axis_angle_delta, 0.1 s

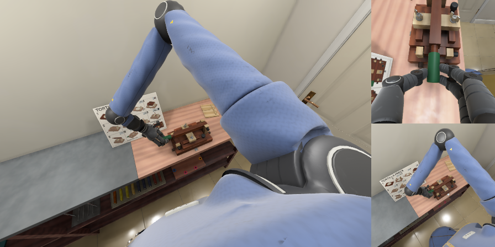R 614 -148 995, -6 -51 -86, -99 10 1, 20, tips 0 -21 176, 15 21 178, -15 20 177. Base. Head -30 49. Camera 126 -42 1701, 57 -33 -75, -50 -87 0

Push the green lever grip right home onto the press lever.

position: -0.2 -1.5 0.1; rotation: -0.94 0.16 -0.30 0.2; gripper: 0.5; thumb: 0.0 2.8 -1.4; index: 0.0 -2.4 -1.0; middle: 0.0 -2.2 -0.9
base: 0.0 0.0 0.0
